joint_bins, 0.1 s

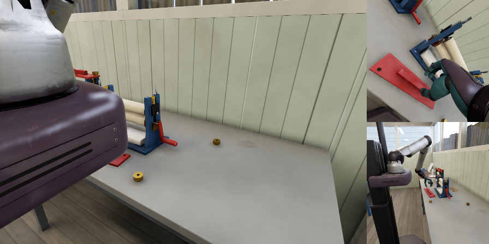R joints -38 67 34 105 76 -64 -52, 339 346 82, 5 -26 -97, 98 18 0, 36, tips 15 21 124, 23 72 125, 6 73 125, -10 40 66, -21 39 60. Torso joints 828. Base. Camera -15 -266 397, 79 47 -40, 52 -85 2

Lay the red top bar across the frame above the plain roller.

128 128 128 127 130 127 128 96 128 128 128 128 128 128 128 128 128 128 128 128 128 128 128 128 128 128 128
